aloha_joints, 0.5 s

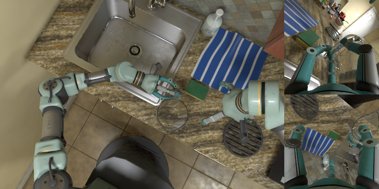R joints 112 28 -93 91 -111 120 113, 505 -131 313, 0 0 -100, 0 100 0, 142, tips 0 -82 147, 71 41 147, -71 41 147. L joints 52 42 -72 92 -44 41 -117, 516 26 117, 13 -98 -16, -25 -19 95, 28, tips 0 39 147, 6 -4 143, -17 -11 147. Torso joints 467. Camera 318 73 1042, 13 8 -99, 47 -88 -1
[0.906, 0.730, -1.256, 1.597, -0.763, 0.709, -2.043, 0.20, 0.000, 0.039, 0.147, 0.006, -0.004, 0.143, -0.017, -0.011, 0.147, 1.955, 0.497, -1.620, 1.594, -1.945, 2.093, 1.968, 1.00, 0.000, -0.082, 0.147, 0.071, 0.041, 0.147, -0.071, 0.041, 0.147, 0.467]

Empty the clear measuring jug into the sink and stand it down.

[0.867, 0.649, -1.281, 1.490, -0.762, 0.768, -2.156, 0.10, 0.000, 0.036, 0.147, -0.006, 0.003, 0.135, -0.006, -0.014, 0.143, 1.955, 0.497, -1.620, 1.595, -1.945, 2.094, 1.968, 1.00, 0.000, -0.082, 0.147, 0.071, 0.041, 0.147, -0.071, 0.041, 0.147, 0.467]
